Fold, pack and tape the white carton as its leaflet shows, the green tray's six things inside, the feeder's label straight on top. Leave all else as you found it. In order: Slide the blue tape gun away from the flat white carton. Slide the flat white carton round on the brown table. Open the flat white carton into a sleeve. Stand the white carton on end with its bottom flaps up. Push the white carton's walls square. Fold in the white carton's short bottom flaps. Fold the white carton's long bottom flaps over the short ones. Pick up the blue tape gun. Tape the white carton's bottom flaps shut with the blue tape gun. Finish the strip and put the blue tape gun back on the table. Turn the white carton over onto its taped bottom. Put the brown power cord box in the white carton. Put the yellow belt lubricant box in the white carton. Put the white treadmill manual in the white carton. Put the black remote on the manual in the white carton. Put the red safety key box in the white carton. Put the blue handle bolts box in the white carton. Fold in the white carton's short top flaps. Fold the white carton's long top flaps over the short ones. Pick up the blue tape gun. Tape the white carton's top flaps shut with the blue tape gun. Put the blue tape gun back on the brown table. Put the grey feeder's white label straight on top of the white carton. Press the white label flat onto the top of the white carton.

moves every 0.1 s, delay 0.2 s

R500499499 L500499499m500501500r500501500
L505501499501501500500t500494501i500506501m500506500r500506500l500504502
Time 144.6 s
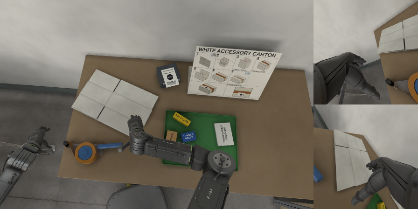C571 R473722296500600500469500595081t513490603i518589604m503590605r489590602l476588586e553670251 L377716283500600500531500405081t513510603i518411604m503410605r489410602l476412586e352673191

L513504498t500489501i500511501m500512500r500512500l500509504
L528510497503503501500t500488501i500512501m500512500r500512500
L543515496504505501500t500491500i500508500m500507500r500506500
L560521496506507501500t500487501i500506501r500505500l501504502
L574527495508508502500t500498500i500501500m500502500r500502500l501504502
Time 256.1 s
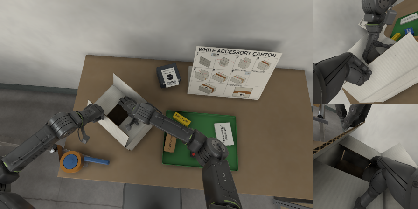C571 R465719314487598489437501578081t511469590i517611590m502611591r489611588l474605570e552684265 L440700305504600504437506422000t511463602i519459605m503461605r489457603l476456592e370658234

Rt501500500m502507496 L498536505522503483500
Ri501499500 L497527502516501488500m500499500
Rt501500500m502506496
Rt501500500 L498509500
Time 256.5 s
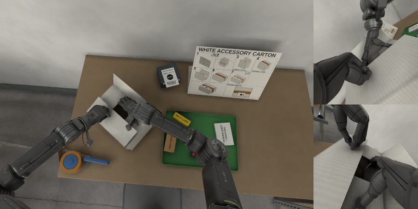C571 R465719314486598489437500578081t511469589i518611590m503612591r489611588l474605570e552684265 L443711310526593528439538431000t511463602i519459605m503460605r489457603l476456592e370664228

Rt501500500i500499500 Lt501487494i499508497m500503499
Rm502506496 Lt504473484i497516492m501508496
Lt506466476i496521488m501511494
Ri499499501m501505496 Li496518489
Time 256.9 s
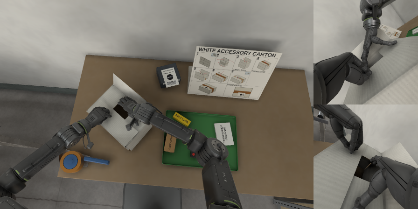C571 R465720314487598489437500578081t512469589i519610590m504612591r489611588l474605570e552684265 L443715311531588535441547434000t511462601i520460605m503459604r489457603l476456592e370665226

R499499499i499500501 Lt506473480i498518489
R498493500501499500500 L500504500t506474480
R497483502501497499500i499500500 L500505500
R496468505502495498500 L500506499t507473481
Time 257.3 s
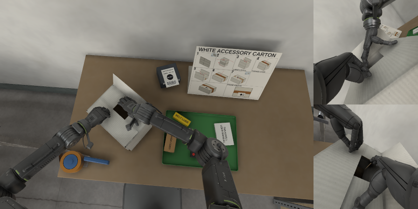C571 R465720314487598489437500578081t513469589i518609590m504612590r489611588l474605570e552684265 L443715311531588535441547434000t512454599i517464603m504459604r489457603l476456592e370665226

R495453508503493498500i500500499m500500501e497472521 L500507499t505476483i499515490m500511494
R496441511504492497500m499496503e501455530 Lt504482490i499511493m500508496
R500437516502491498500i500501500m499495504e504446532 L501508499t502490496i500507495m499506498
R507441523498491501500m499496502e506451526 L500508499499500500500t501498501i501502497m499504499
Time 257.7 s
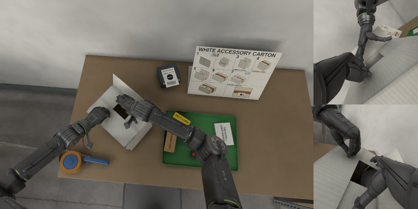C571 R464712315489599490434500575081t513469589i517609590m505616587r489611588l474605570e551680268 L443715311531588535441547434000t512453599i517464603m504458605r489457603l476456592e370665226

R517452531493493506500 Lt501507505i503497499m501502501
R528468540486495513500 Lt501510505i504495501m501501501
R534484542483497516500 Lt499510504i502497501
R533494537483499516500 L500507500
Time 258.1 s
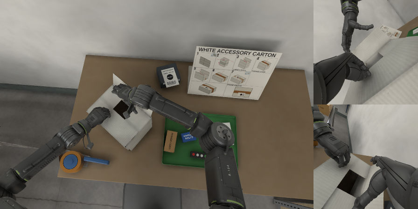C571 R465694321490599488427500568081t513469589i517610590m503611591r489611588l474605570e552665277 L443715311532588536441548435000t511453601i518462602m502457605r489457603l476456592e370665226

R525499526487500513500 Li501499501
R515500515
Li501498501
Lt497509502m501502500
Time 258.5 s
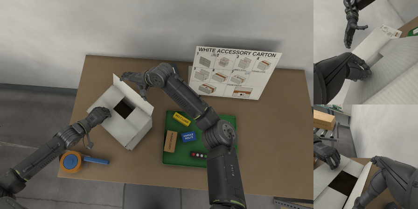C571 R475690333475592471425501566081t513469589i517610590m503611591r489611588l474605570e553663278 L443715311532588536441548435000t512454602i520460602m502457605r489457603l476456592e370665226

hold
hold
Li501498501
L500507499
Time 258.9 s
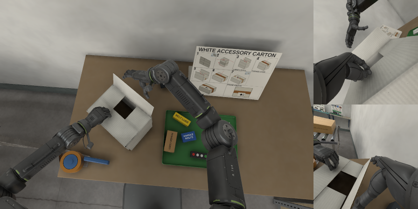C571 R476689334472591468425500567081t513469589i517610590m503611591r489611588l474605570e554663278 L443715311532588536441548435000t512455601i520460603m502457605r489457603l476456592e370665226

Li502498501
R499501501
hold
hold
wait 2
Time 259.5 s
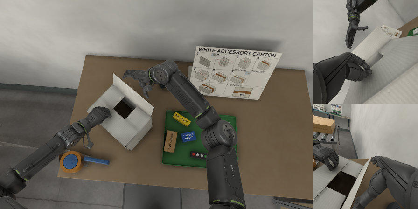C571 R476690335472591468425500567081t513469589i517610590m503611591r489611588l474605570e553663278 L443715311532588536441548435000t512455601i521460603m503457605r489457603l476456592e370665226

R500506500
R499513499
R496523496 Li500499500
R493530492
R487529485
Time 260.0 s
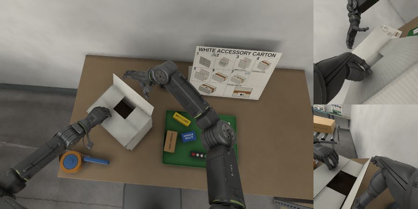C571 R476692335472591468426500567081t513469589i517610590m503611591r489611588l474605570e553664277 L443715311532588536441548435000t512456601i522460603m503457605r489457603l476456592e370665226

R481524478
R476521472502500498500
R473520469504499497500t497500500
R473525469506498495500t496501500
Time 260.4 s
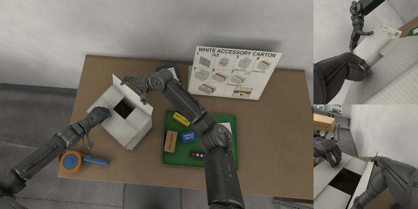C571 R472700330472591469426500567081t516468589i517610590m500612590r489611588l474605570e552669275 L443715311532588536441548435000t512456602i521459603m503458604r489457603l476456592e370665226

R475532471507498494500t494501501m506496504
R479540475507497493500m509494506
R484549480506496494500t490501501m512492507r503500500 Lt496506502
R490551488503495495500t490501500m514489509r503500500e493516491
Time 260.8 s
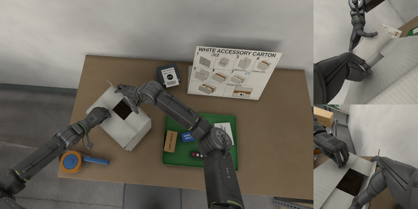C571 R464704322477594477428499570081t520468589i518610590m493616585r486611588l474605570e551672273 L443715311531588536441547435000t512457602i521460603m503460604r489457603l476456592e370665226

R496546494t489501500i496501499m517485512r505500500
Rt489501499i490502498m518482514r507496503 Lt501490495i499507498m502513495
R501522500i486503497m518479515r507493505 Lt505477484i497515494m503519491
Ri484503496m514476514r506493506 Lt507470476i495518491m503522488
